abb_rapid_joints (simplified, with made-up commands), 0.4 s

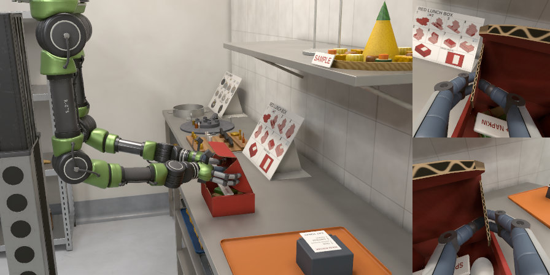R joints -18 -7 87 109 -13 -8, 614 -94 999, 96 -17 -21, -20 -98 -9, 0, tips 0 -1 143, 12 13 146, -12 16 144. L joints -18 -7 86 109 -13 -9, 616 88 1000, 96 16 -21, 19 -98 9, 0, tips 0 1 142, 12 -12 147, -12 -15 144. Torso joints 773. Base. Camera 209 -1582 1571, 19 94 -27, 98 -21 -3
T_ROB_R: MoveAbsJ [-17.5,-7.1,86.7,108.6,-12.9,-8.4], v10, fine, tool0;
T_ROB_R: g_MoveTo 0.0;
T_ROB_R: Set_thumb [0.0,-0.6,142.6];
T_ROB_R: Set_index [11.5,13.1,146.4];
T_ROB_R: Set_middle [-11.5,15.6,144.3];
T_ROB_L: MoveAbsJ [-18.1,-6.7,86.3,108.5,-13.0,-8.7], v10, fine, tool0;
T_ROB_L: g_MoveTo 0.0;
T_ROB_L: Set_thumb [0.0,1.3,142.3];
T_ROB_L: Set_index [11.5,-11.7,147.2];
T_ROB_L: Set_middle [-11.5,-15.3,144.1];
Set_torso [773.4];
Set_base [0.0,0.0,0.0];

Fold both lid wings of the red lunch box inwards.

T_ROB_R: MoveAbsJ [-15.4,-6.6,79.3,130.7,-23.8,-37.4], v300, fine, tool0;
T_ROB_R: Set_thumb [0.0,9.6,137.3];
T_ROB_R: Set_index [11.5,-11.9,133.5];
T_ROB_R: Set_middle [-11.5,11.4,143.2];
T_ROB_L: MoveAbsJ [-16.2,-6.1,79.1,130.9,-23.5,-37.9], v300, fine, tool0;
T_ROB_L: Set_thumb [0.0,-10.3,135.6];
T_ROB_L: Set_index [11.5,15.7,132.8];
T_ROB_L: Set_middle [-11.5,-12.4,143.9];
Set_base [0.1,0.0,0.0];
